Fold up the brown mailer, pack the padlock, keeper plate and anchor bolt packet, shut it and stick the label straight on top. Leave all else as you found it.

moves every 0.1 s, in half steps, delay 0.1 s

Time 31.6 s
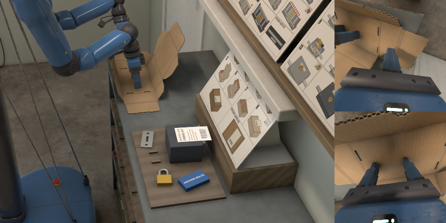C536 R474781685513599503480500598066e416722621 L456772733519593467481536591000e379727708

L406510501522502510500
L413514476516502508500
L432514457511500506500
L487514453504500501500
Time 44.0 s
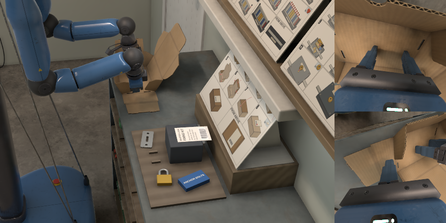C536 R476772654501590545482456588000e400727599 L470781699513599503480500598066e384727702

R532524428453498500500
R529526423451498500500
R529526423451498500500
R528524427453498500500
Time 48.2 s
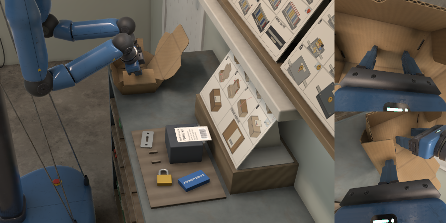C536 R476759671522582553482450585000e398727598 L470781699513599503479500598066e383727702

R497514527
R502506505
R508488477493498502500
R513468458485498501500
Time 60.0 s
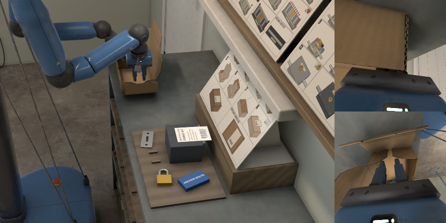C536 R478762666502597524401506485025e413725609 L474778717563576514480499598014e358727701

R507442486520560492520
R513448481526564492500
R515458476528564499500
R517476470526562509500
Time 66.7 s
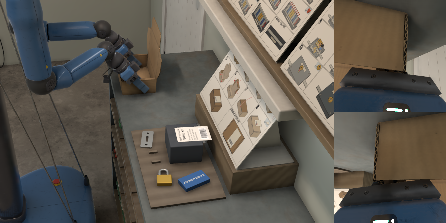C536 R484777668567574504480512597018e399727601 L475778717564576513480500598013e359727701

R504528501
R504528501499500496497
hold
R504526501
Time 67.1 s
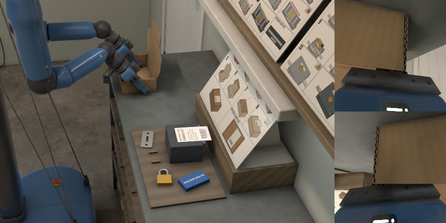C536 R484778668566575505480511597019e399727601 L475778717564576513480499598013e359727701

hold
hold
hold
hold
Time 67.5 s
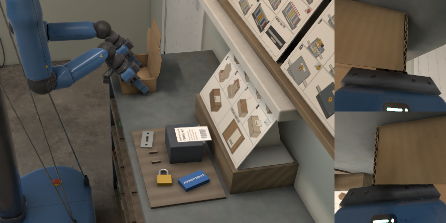C536 R484779668565575505480511597019e399727601 L475778717564576513480499598013e359727701

hold
hold
R507508505512500496490 L503502503500500494504
R510492508522500497500 L508494503
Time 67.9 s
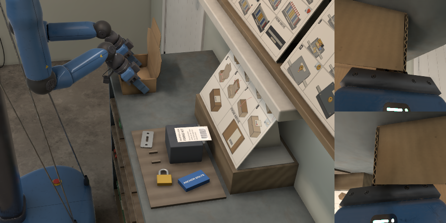C536 R484779668565576506480510598019e399728601 L475778717564576513480500598013e358727701

R534490501517498495500 L529494495501500496500
R552494491 L547496487
R558498485 L557498482500498500500
R558498485 L557500482
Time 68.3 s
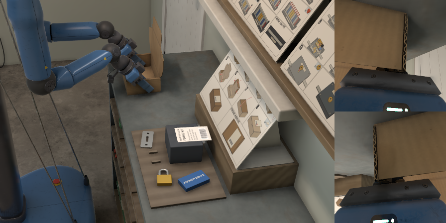C536 R490777668565575513479500598014e399728601 L480777717565575514479500598014e363727701

R558498485501498498495 L555500483
R558500487 L554500485
R558500487 L554500485500498500500
R553500487 L552500485
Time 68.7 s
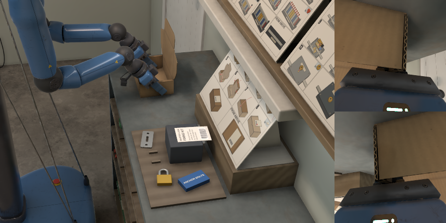C536 R503777664565575515478500598014e404727604 L493777713565575515479500598014e375727702

R533500490 L531500490
R510500497501500498523 L510500497500500500523
hold
L498498499
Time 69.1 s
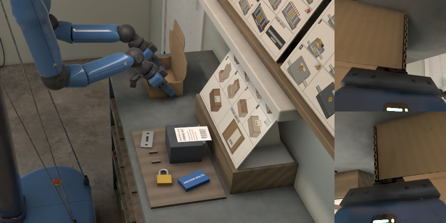C536 R511777662565575515478500598014e409726606 L500777711565575515478499598014e382727702

L498500499
R500500500
hold
R496496499 L496494499
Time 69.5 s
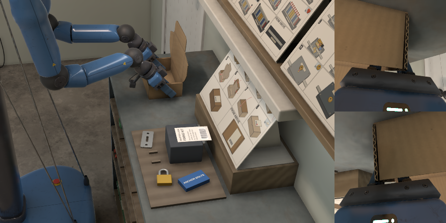C536 R511777662566574515478500598037e408726606 L500777711565575515478499598036e382727702

R477468494 L476468496
R455438490 L455438490
R443424488 L443424486
R443422486 L443422488
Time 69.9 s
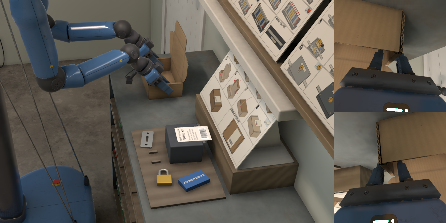C536 R506770661566574515478500598037e404727603 L495770710565575515478499598036e377727702

R455424482497498503500 L455424497497500501500
R470432477494494511500 L468428506493500502500
R484462462487488525500 L483452524482502502500
R493490447479480535500 L490478539471502505500
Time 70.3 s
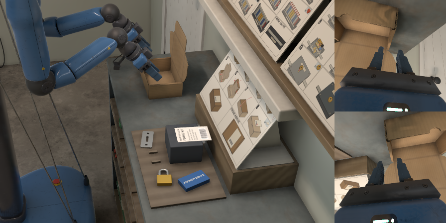C536 R495752656561578515475502597037e400727600 L484752709565575512478504598037e369727702

R497502437475476540500 L492486546466502507500
R498504429475474540500 L492486548464504506500
R498504416479472531500 L491486550466504505500
R501502403483470519505 L491486550466504505504
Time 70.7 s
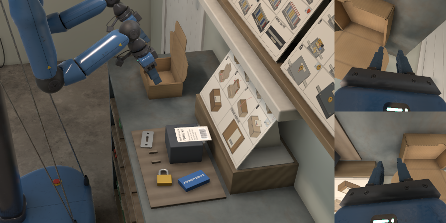C536 R494753644537592509458508591037e407727603 L482749718562578492480525595037e373728703

R505500396487470508500 L492486548466504505500
R508500395489470502500 L490488545469502504500
R506500394490470499500 L494492528482500504500
R506500394491470497505 L499498510493500502500
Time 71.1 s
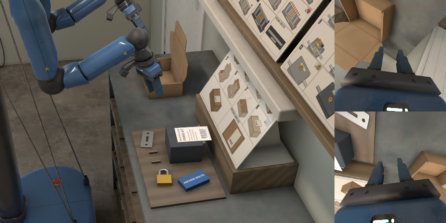C536 R495753619527596507435513575042e406727599 L480746730559575470481549585041e382727708

R508500395490472499500
R508500393490472499500 L499500497
R508500393491470497500 L499500497502500501500
R508500395490470499506 L500500500
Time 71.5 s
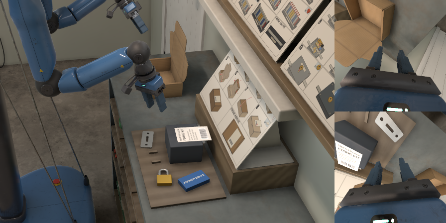C536 R496753598527596507422518560047e406727597 L480745730558575468481550584041e382727709

R508500395490472499500
R508500395490472499500
R508500395491472497500
R508500395491472497507
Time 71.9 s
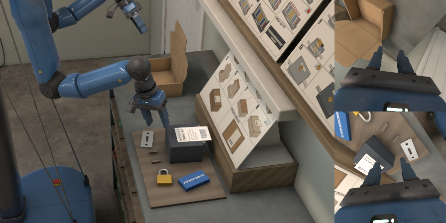C536 R498753575527596507411522540053e411726593 L480746730558575469481550585041e382727709

R508500395490470499500
R509504397489468500500
R512522413490472503500
R514542431490476509500
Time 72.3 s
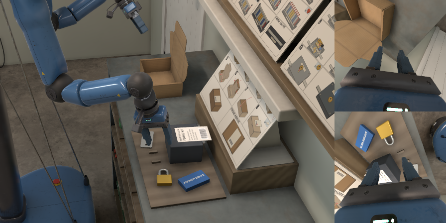C536 R499753552527596507405525516060e418724585 L480745730558575469481550585041e382727709

R515560452490478516500
R517568470490480518500
R511544487493488513500
R503514497
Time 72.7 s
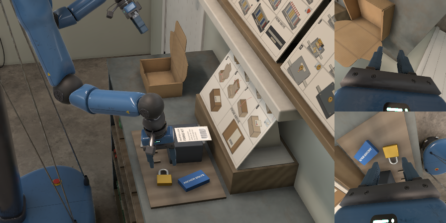C536 R503766540516599505401516497060e426720579 L480746730558575469481550585041e382727709

R500500500498500499500
hold
hold
hold
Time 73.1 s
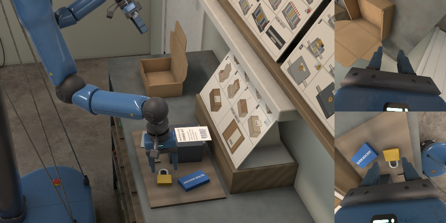C536 R503767540514599504401514496060e427720578 L480746730558575469481550585041e382727709

L498498499
R501500498
L498498499
L498498499
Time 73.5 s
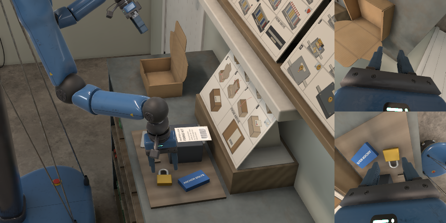C536 R503768540514599504401514496060e427720578 L480745730558575469481550585041e382727708

hold
hold
R499518497498500512505
R496536494494498523500
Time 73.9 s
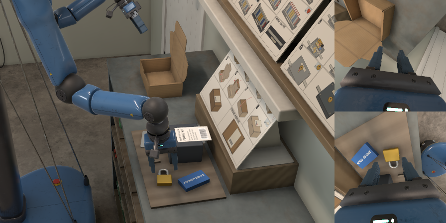C536 R503767540514599504401514496060e427720578 L480745730558575469481550585041e381727708

R497538497495498520500
R499534497496500511500
R499530497498500506500
R498526499499500502464
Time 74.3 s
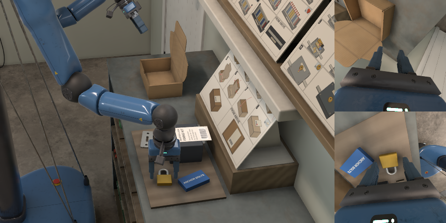C536 R503776539500600500400500495065e432717577 L480745730558575469481550585041e381727708

R497516501
R499504502
hold
hold
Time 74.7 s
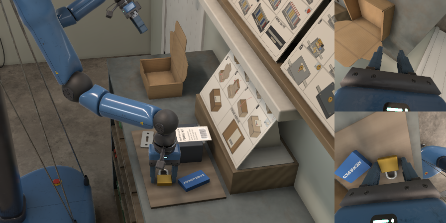C536 R503779539499600500400499495048e433717577 L480745730558575469481550585041e381727708

hold
R500494500501500498500
R500466500502500488500
R499434502505500479500
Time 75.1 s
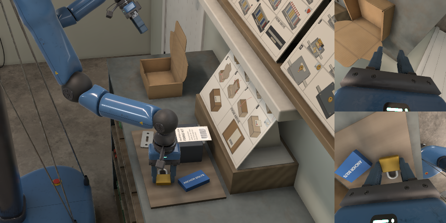C536 R503778539501600500400501495048e432717577 L480745730558575469481550585041e381727708

R493416508507506475500
R487412519509514475500
R482418538510518478500
R482430557510520482500
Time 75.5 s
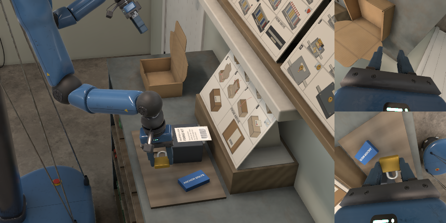C536 R500758543523597505403522504048e422722581 L480745730558575469481550585041e381727708

R487458580509524493500
R492486595508526501500
R494498602508524501500
R491500603506522500500
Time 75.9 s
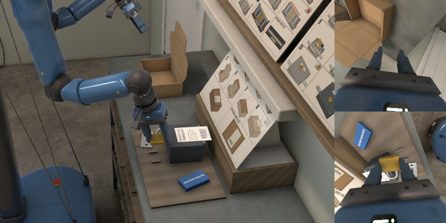C536 R498753563527596506406525524048e414725589 L480745730558575469481550585041e381727708

R492498601506520502500
R492498601508520503500
R492498599508520501500
R494500602506520500500
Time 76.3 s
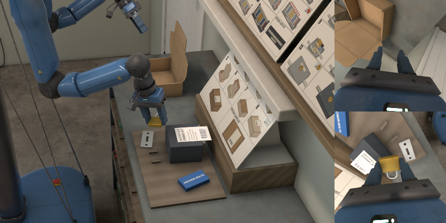C536 R496753583526596506410522538048e409726594 L480745730558575469481550585041e381727708

R494500602506520502500
R491498603508520503500
R492498601508520501500
R492498601506520500500
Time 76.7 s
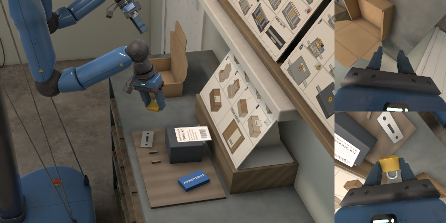C536 R495753605526596506417519552048e406727597 L480745730558575469481550585041e381727708

R492498601506520500500
R494498602508520501500
R494498602508520503500
R494498602506522502500
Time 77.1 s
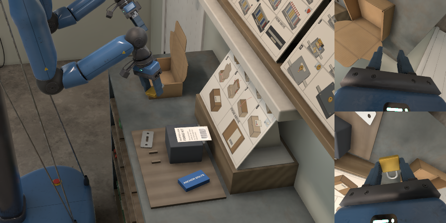C536 R493753628527596506426516566048e406727600 L480745730558575469481550585041e381727708

R494498602506522500500
R494498602508520501500
R492498601508520503500
R492498601508520503500
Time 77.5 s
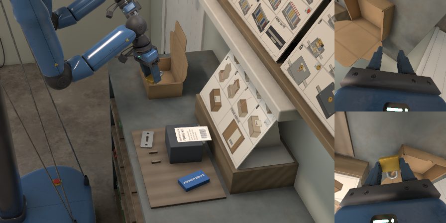C536 R491753653526596506440512579048e413725609 L480745730558575469481550585041e381727708

R494498602508522501500
R496502601508526503500
R499512599506528508500
R501522598504530514500
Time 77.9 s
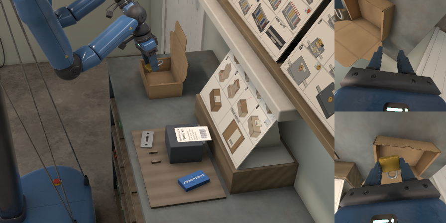C536 R490754676524597505456506590048e420721620 L480745730558575469481550585041e381727708

R505530595503534520500
R508532586503534520500
R505520551504522514500
hold
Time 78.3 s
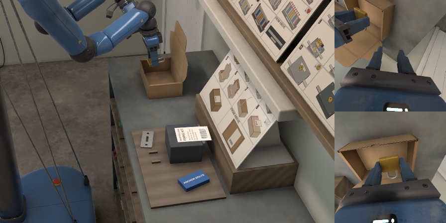C536 R491761693513599502476501597048e429714632 L480745730558575469481550585041e381727708

hold
hold
hold
hold
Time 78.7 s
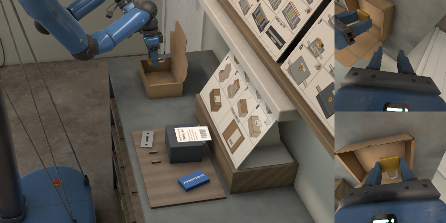C536 R491761693512599503477499597048e430713633 L480745730558575469481550585041e381727708

R505540504497500509500
R507578505494500517500
R506574502495502515500
R504556499499502510500
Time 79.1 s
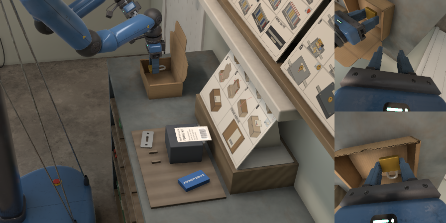C536 R492772694503600500478501597048e433710636 L480745730558575469481550585041e381727708

R503540499
R499530497500500500514
R498516499
hold
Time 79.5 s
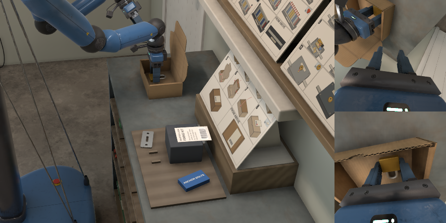C536 R492781693500600499478501598048e437707638 L480745730558575469481550585041e381727708

hold
hold
hold
R500492500
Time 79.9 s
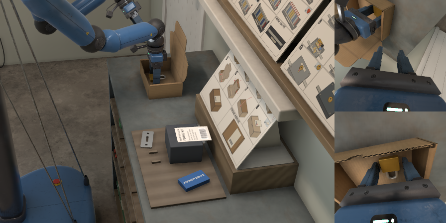C536 R492781694500600500478501598062e437707638 L480745730558575469481550585041e381727708

R498454499503500492500
R494416498503498484500
R492404487502496482500
R490410473501490479500
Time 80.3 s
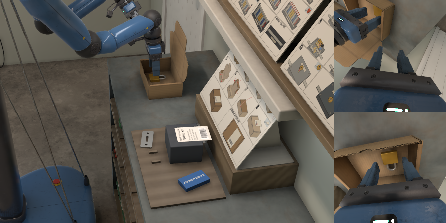C536 R491766693510599502477501597062e431712634 L480745730558575469481550585041e381727708

R488432445498478476500
R484454418495468473500
R485470404494466475500
R489480400492466480500
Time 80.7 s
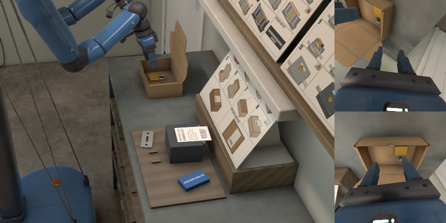C536 R488754677528596504458508590062e418722620 L480745730558575469481550585041e381727708

R494490398490466486500
R496498397486468491500
R498500397486468493500
R499500396487468493500
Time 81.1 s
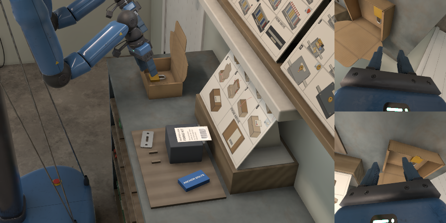C536 R487753657535594505440518578062e410726609 L480745730558575469481550585041e381727708

R497500395488470492500
R496500397488470492500
R496500397487468493500
R498500397487468493500
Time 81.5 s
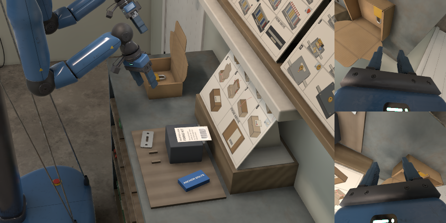C536 R487753634539592506424528559062e399727599 L480745730558575469481550585041e381727708

R497500399488470492500
R498502397486470491500
R498500397486468491500
R497500399487468495500
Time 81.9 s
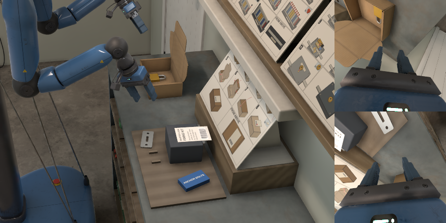C536 R486753609543590508414538532062e386727596 L480745730558575469481550585041e381727708

R502506410487470506500
R508514424485470518500
R514524448484474533500
R515536469483480541500
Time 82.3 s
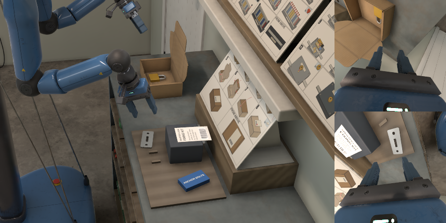C536 R487756592529595508405529508062e396728597 L480745730558575469481550585041e381727708

R510556484486490540500
R504568495490498535500
R498544499495500521500
R497512501
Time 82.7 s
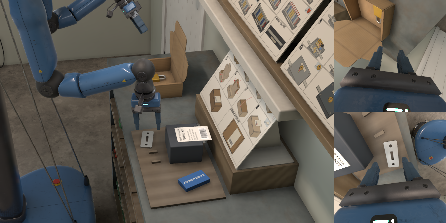C536 R489767590505600501400505502062e407727596 L480745730558575469481550585041e381727708

hold
hold
R498528499499504504506
R498556499499506508500
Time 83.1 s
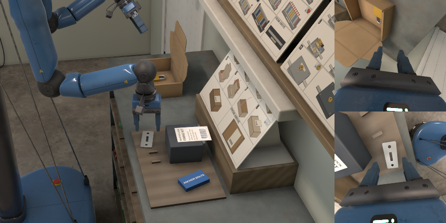C536 R488770590503600501400503503062e408727596 L480745730558575469481550585041e381727708

R498556499500504506500
R500540500499502502460
R500520500498500499460
R498504499501500498460
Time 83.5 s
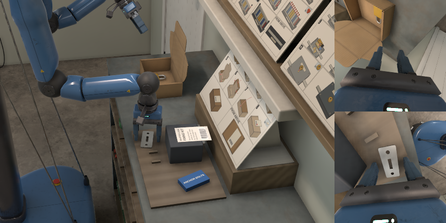C536 R488780590500600500400500505068e409727596 L480745730558575469481550585041e381727708

hold
R500500500500500500460
R500500500500500500472
hold
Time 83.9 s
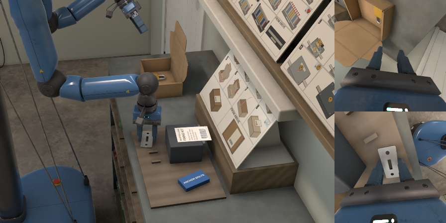C536 R488780590501600501400501505040e408727596 L480745730558575469481550585041e381727708

R500500500
R500494500
R500464500501500496500
R502430501501500490500
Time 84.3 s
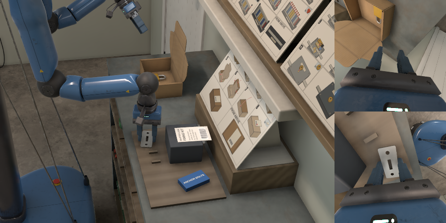C536 R488778590501600501400501505040e408727596 L480745730558575469481550585041e381727708

R499418502502500488500
R497418501502500488500
R496426505504504482500
R497442509509508475500
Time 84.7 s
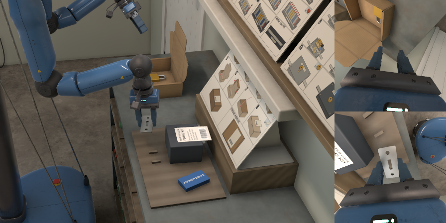C536 R488761590511599502401511506040e406727596 L480745730558575469481550585041e381727708

R494464517510512465500
R493478527512516460500
R495486545514524467500
R499492563514530479500
